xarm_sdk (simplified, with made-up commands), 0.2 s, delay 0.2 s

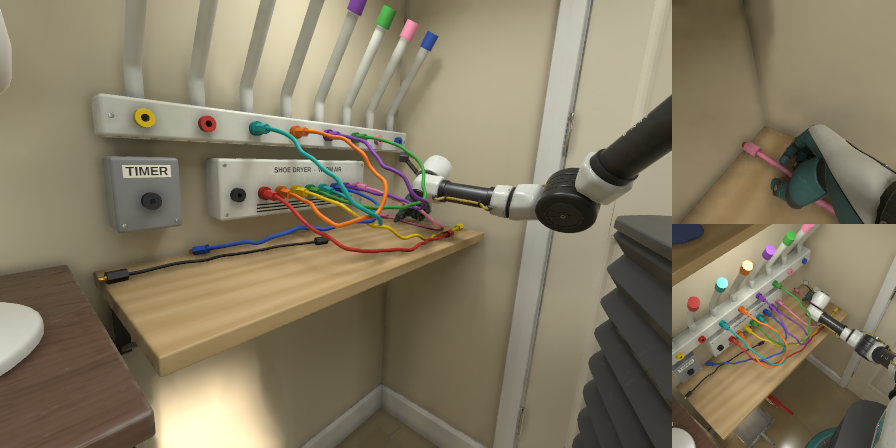R 564 -638 795, 60 -5 -80, -14 -99 -4, 11, tips 15 28 124, 16 65 125, 6 43 74, -10 40 66, -21 39 60. Base. Camera 299 355 979, 43 -88 -20, -89 -45 3
arm.set_servo_cartesian([564.3, -638.5, 794.8, -176.9, -36.9, -9.7])
arm.set_gripper_position(99)
arm.move_thumb(15.1, 28.1, 124.2)
arm.move_index(15.5, 65.2, 125.3)
arm.move_middle(6.5, 43.4, 74.2)
arm.move_ring(-10.0, 40.1, 65.9)
arm.move_little(-21.2, 39.1, 59.7)
base.move(0.0, 0.0, 0.0)

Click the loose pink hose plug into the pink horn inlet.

arm.set_servo_cartesian([590.2, -655.6, 794.8, -177.0, -40.2, -14.6])
arm.set_gripper_position(103)
arm.move_thumb(15.1, 28.0, 124.2)
arm.move_index(15.2, 66.2, 125.2)
arm.move_middle(6.4, 43.4, 74.2)
arm.move_ring(-10.1, 40.0, 65.8)
arm.move_little(-21.3, 39.7, 59.4)
base.move(0.0, -0.2, 0.0)
